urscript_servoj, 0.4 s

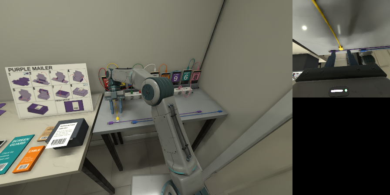R joints -18 39 26 70 7 108 37, 423 310 40, -65 -8 -76, 12 -99 0, 37. Torso joints 220. Head -2 38. Camera 10 147 464, 79 -3 -61, -3 -100 0
servoj([-0.3121, 0.6794, 0.4600, 1.2140, 0.1226, 1.8915, 0.6470])
rq_move(169)
set_torso([0.220])
set_head([-0.0331, 0.6605])

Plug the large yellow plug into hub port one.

servoj([-0.3183, 0.6550, 0.4667, 1.2558, 0.0884, 1.8536, 0.6091])
rq_move(199)
